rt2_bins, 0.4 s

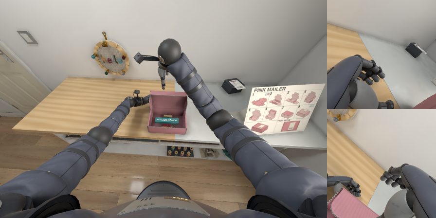R 600 5 299, 8 0 -100, 99 6 8, 84, tips 15 -3 124, 21 96 125, 4 96 125, -12 97 122, -27 96 107. L 664 9 66, -26 -90 -34, -96 28 0, 47, tips 15 -16 124, 21 -78 126, 4 -78 125, -12 -78 121, -28 -80 109. Base. Head 0 50. Camera 128 0 632, 64 0 -77, 0 -100 0

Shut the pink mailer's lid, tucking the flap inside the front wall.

0 128 128 124 128 132 128 59 128 134 128 128 121 127 128 121 128 128 122 128 128 121 130 124 128 128 126 130 124 130 128 128 128 128 128 128 128 128 128 128 128 128 128 128 128 128 128 128 128 128
